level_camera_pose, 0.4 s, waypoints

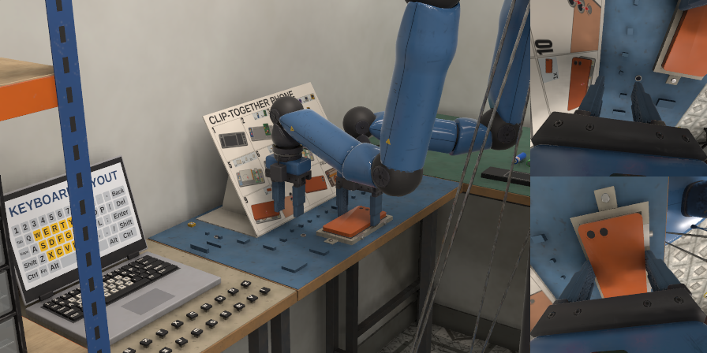R 199 682 1648, 0 100 0, 78 0 -63, 78. L 36 646 1618, 0 100 0, 78 0 -63, 44. Base. Camera 706, -1 33 94, 100 3 0
R550670662500600500578500437078 L509661654500600500578500437044 B500500500

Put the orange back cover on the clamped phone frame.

R550669662500600501578500437093 L509662655
